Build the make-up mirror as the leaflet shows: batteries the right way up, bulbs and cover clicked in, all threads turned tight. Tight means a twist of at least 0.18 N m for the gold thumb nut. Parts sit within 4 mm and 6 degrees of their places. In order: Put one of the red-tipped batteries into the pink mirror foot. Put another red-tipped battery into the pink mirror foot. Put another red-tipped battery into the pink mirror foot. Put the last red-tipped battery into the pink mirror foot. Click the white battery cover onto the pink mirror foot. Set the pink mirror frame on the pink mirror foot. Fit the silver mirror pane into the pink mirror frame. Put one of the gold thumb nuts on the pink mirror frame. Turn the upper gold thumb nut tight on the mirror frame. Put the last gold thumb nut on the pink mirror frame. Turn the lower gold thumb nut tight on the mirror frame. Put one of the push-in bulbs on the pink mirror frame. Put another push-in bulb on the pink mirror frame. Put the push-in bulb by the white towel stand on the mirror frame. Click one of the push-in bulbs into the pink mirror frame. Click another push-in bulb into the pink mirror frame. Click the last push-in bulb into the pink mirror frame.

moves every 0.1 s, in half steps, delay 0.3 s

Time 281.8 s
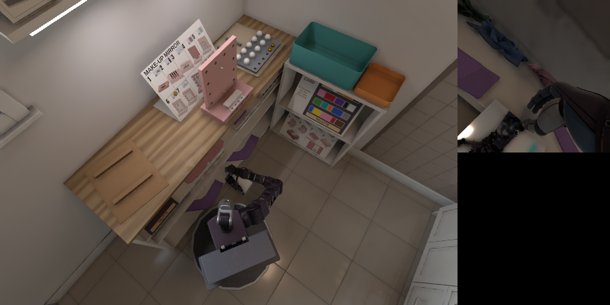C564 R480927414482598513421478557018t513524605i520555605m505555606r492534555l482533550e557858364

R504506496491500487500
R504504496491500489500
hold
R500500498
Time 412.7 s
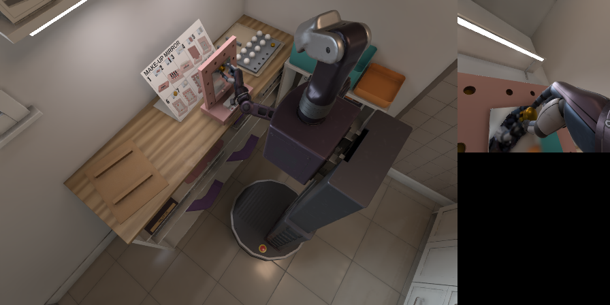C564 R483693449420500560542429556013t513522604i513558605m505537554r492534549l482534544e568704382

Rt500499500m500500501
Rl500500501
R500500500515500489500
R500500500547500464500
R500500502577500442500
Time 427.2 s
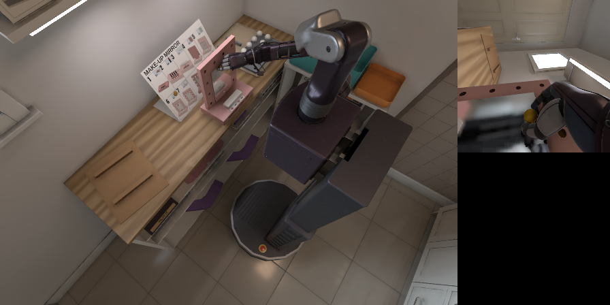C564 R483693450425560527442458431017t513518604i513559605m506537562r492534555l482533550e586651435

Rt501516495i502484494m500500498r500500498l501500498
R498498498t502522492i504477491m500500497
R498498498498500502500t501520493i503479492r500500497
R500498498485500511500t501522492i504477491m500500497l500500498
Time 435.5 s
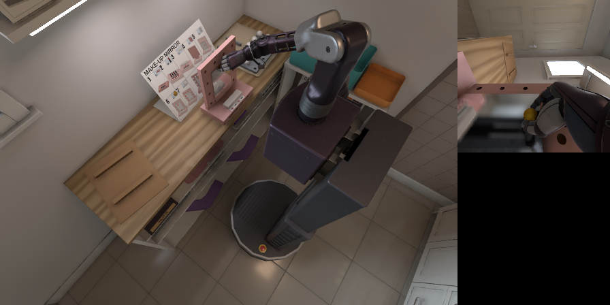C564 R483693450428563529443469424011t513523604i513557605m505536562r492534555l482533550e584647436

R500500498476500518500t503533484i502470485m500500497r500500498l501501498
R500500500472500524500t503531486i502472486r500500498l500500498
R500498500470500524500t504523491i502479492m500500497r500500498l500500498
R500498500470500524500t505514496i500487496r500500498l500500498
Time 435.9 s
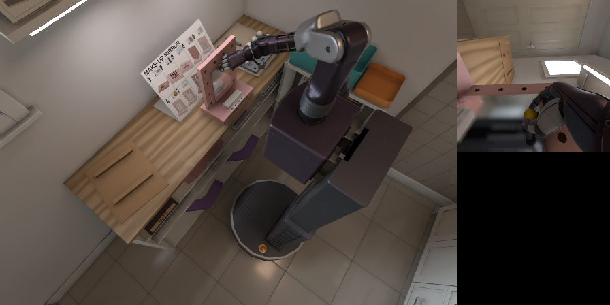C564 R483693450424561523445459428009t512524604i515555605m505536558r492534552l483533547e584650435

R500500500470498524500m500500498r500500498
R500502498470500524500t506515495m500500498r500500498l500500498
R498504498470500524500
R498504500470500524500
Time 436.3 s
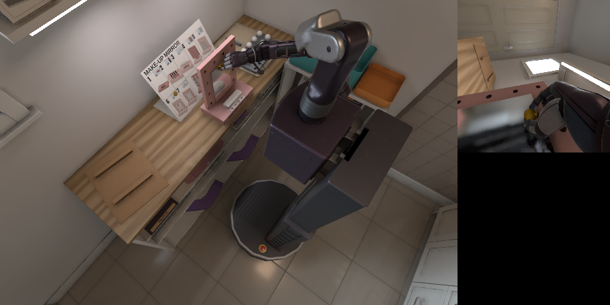C564 R483693450415551511454436439010t510524604i513556605m505536555r492534550l482533545e583657433

R498502500470500524500t507518494i503483494m500501499r500501499l500501500
R498504498468500523500t507520493i503481493l500501500
R496504498470500522500t505515496i502486496e475530490
R496504496481500514500t502505499i500495499
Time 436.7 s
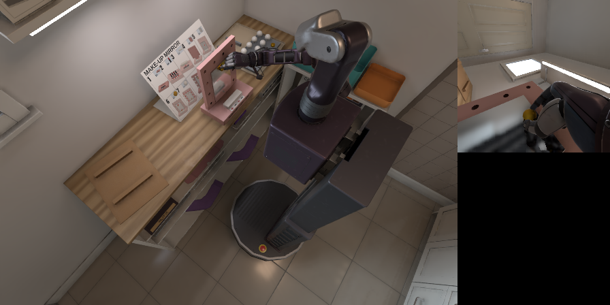C564 R484693451407537501466417455009t511524604i513555605m505537553r492534548l482534543e580665431

Rt500498500i500502500m500499501r500499501l500499500
Rt501496500i500504500
Rt502495500i500504500
Rt501497500i500503500
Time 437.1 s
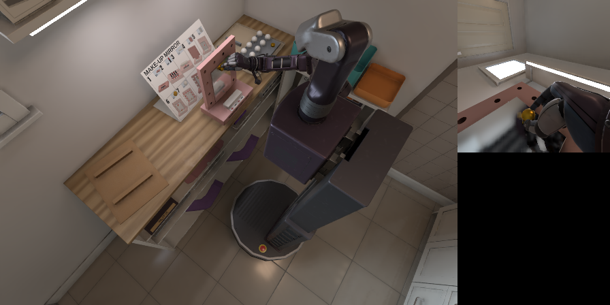C564 R484693451404526497476408468010t510524603i512556605m505537553r492534548l482534543e577669429

Ri500501500
hold
hold
hold
Rt500499500
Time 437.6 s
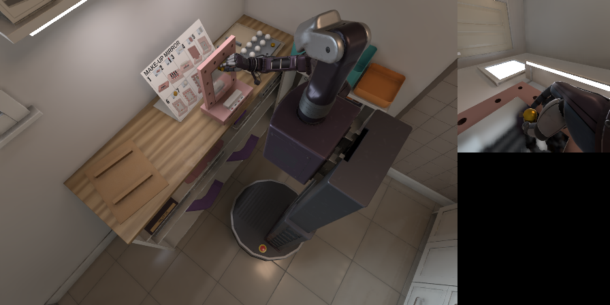C564 R483693450404527497476408468016t512520603i512560605m505536554r492533549l482533543e576669429

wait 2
R516494497t499499501
R533492495500498498500t499493501i500504500m500500502r500500501l500500501
R542494479t500494500i500505500m500500505r500500502l500500503
R539502463t501496500m500500505r499501504
R530504458m500500505r500500503
R521504466m500500504r500499502l500500501
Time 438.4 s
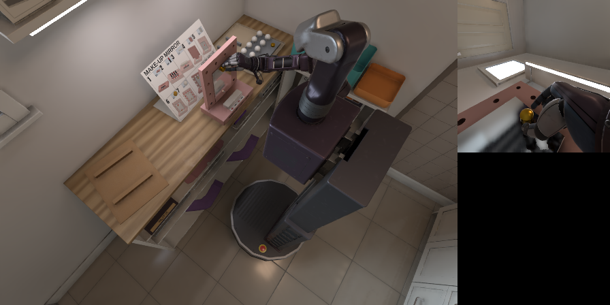C564 R488692450404527496475409468021t511516604i512562605m505536555r492533549l482533544e582666429

R510502479t501500500r500500502l500500501
R503502492r500500502l500500501
Rl501500501
Rr500500501l501500501
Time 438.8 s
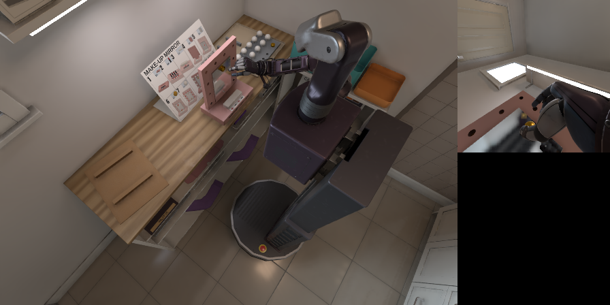C564 R494693442404528496475409468025t512513604i512565605m505536561r492533553l482533546e588665428

Rr500500501l501499502 B500499500
Rl500500501 B501494501
Rl500500502 B502484501
Ri500501500m500500501 B502473502
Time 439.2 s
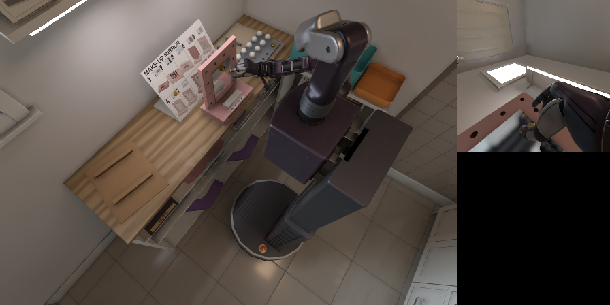C564 R494693442404527496475409468025t512513604i512565605m505536562r492533555l482533548e588665428

B503463503
B504455504
B505450505
B506448505
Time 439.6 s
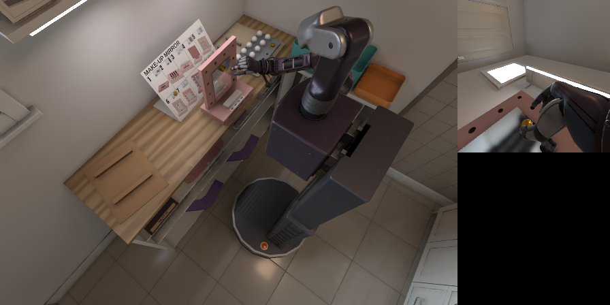C564 R498693448404528495475409467025t513513604i512565605m505536562r492533555l482533550e594665437

B506447505
B505450504
B504455504
B503463503
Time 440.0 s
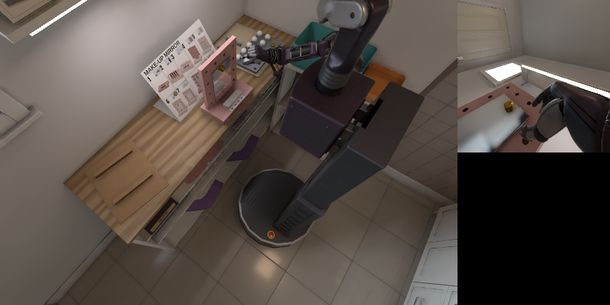C564 R509693467404527494476409467025t513513604i512566605m505536563r492533555l482533550e604665456

B502473503
B502484502
hold
hold
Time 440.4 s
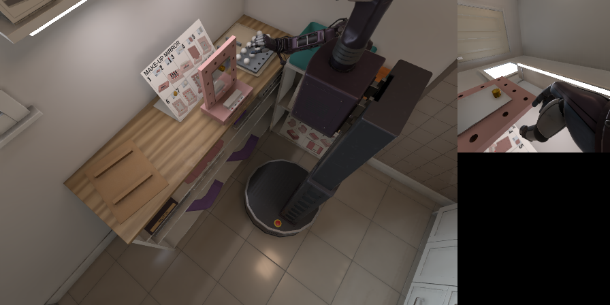C564 R517693481404527493476409467025t513513604i512566605m505536563r492533555l482533550e612665470

hold
hold
hold
hold
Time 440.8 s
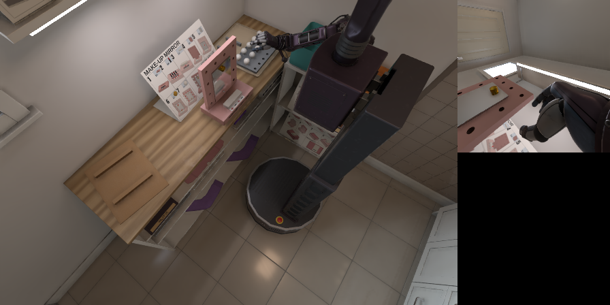C564 R518693483404528493476409467025t513513604i512566605m505536563r492533555l482533550e613665472

hold
hold
hold
R496500504500502498500
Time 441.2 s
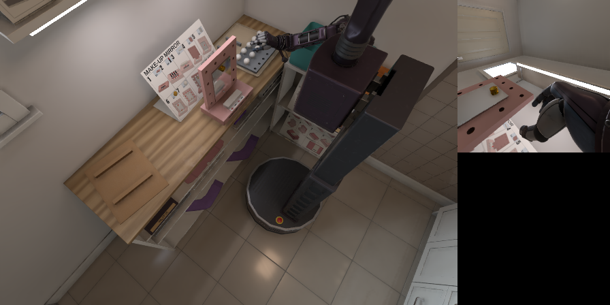C564 R518693483404527493476409467025t513513604i512566605m505536563r492533555l482533550e613665471

R487504513498506494500
R476506524495512490500e492508497
R469508538493516483500e492514495
R464512553490524479500e488516495
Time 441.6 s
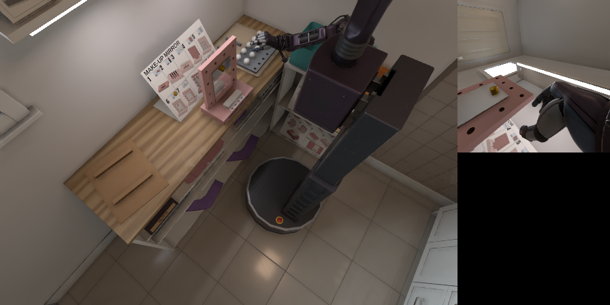C564 R517693484404529494475409467025t513513604i512566605m505536563r492533555l482533550e612665472

R462514567486532477500e484516497
R463514583480540474500e483518493
R472514598474548474500e481524492
R485516609468556475500e481524490
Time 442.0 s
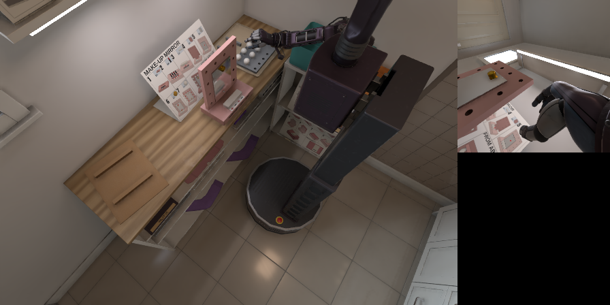C564 R511696494409540504460411478025t513513604i512566605m505536563r492533555l482533550e609668471

R502518617460562479500e479526488
R522522618455568482500e479528486
R543528614451574486500e479528484
R564536606447578490500e477530482
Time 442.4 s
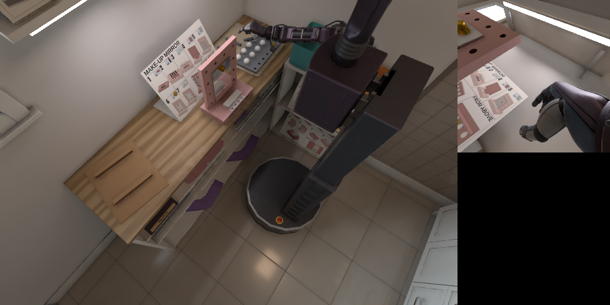C564 R506700516423559524443419514025t513513604i512566605m505536563r492533555l482533550e605673469

R581542593444580493500e477528482
R593550570444578495500e477528482
R598554548446576498500e478526480
R598556528450574500500e479524482
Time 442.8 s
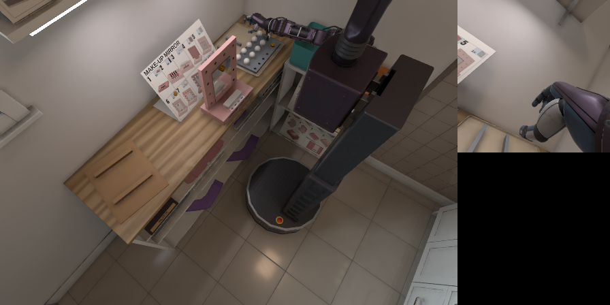C564 R517707540445576533459440568025t513513604i512566605m505536563r492533555l482533550e601678466

R592556510454568500500e481520484
R583550497460560501500e483516487
R569542488466550499500e487512489
R553534484472540500500e489510491
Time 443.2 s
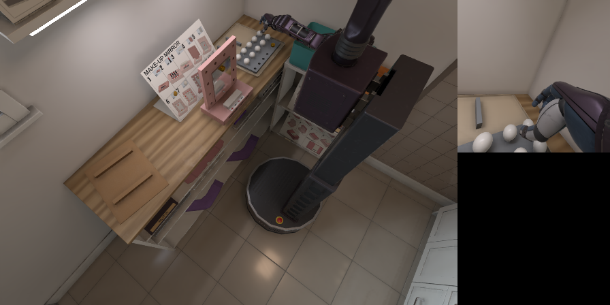C564 R538719550461588526504473596025t513513604i512566605m505536563r492533555l482533550e597683463

R537526485480530500500
R521514488488518499500
R509506493
hold
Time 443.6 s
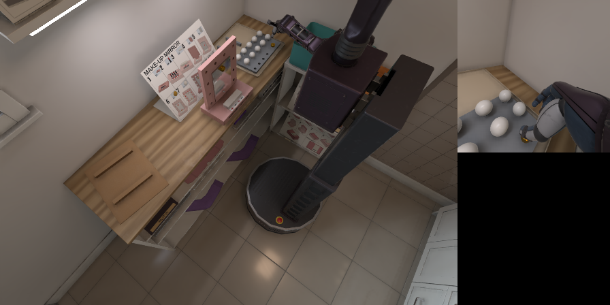C564 R552728547467593516537496593025t513513604i512566605m505536563r492533555l482533550e595685460

R500498498
hold
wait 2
R498514498
R498530498498500500500
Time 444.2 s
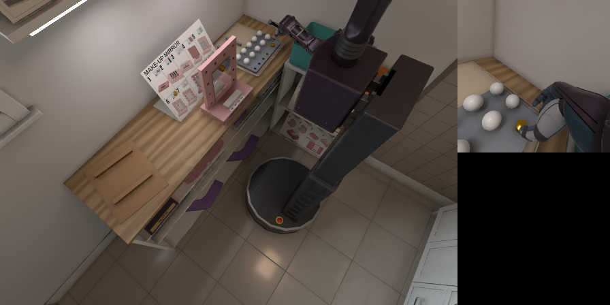C564 R554730546469594515542500591025t513513604i512566605m505536563r492533555l482533550e595685460

R498534498
R500526498
R500514496
hold
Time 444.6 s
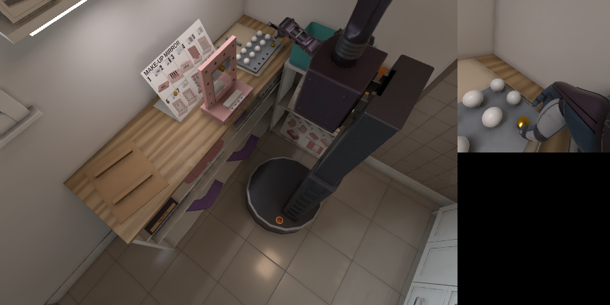C564 R554735546469594514542501591025t513513604i512566605m505536563r492533555l482533550e593686460

hold
hold
R498514500
R496528502t500506500i500494500
R494530500t500512500i500488500
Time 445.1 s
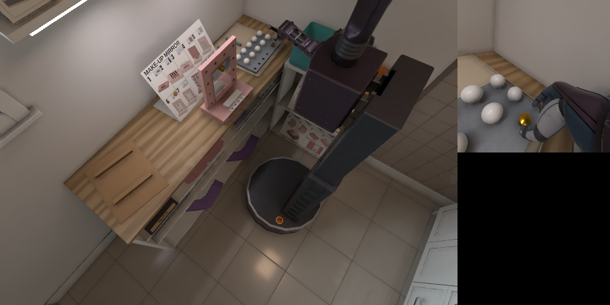C564 R554737546469594514542500591025t513513604i512566605m505536563r492533555l482533550e592686460

R498524498502500498500
R500514498t500503500i500497500
Rt501511497i502489497m500500498r500501498l500500499
Rt502522492i504478492m500500497r500500497l500500498
